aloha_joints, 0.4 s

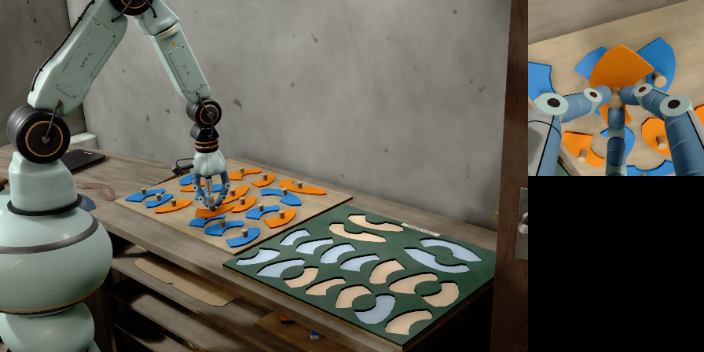R joints 14 31 124 4 21 -65, 384 -100 83, 0 1 -100, 69 72 1, 11, tips 0 -14 146, 11 6 146, -12 7 146. Torso joints 313. Base. Camera -696 -1478 817, 63 69 -36, 72 -69 -6
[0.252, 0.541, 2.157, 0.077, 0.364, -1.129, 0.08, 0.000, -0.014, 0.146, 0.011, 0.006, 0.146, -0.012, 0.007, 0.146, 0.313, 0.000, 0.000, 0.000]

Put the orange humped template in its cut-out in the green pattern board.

[0.483, 0.590, 2.054, 0.088, 0.426, -0.802, 0.00, 0.000, -0.004, 0.141, -0.001, 0.000, 0.139, 0.001, -0.002, 0.139, 0.313, 0.000, 0.000, 0.000]
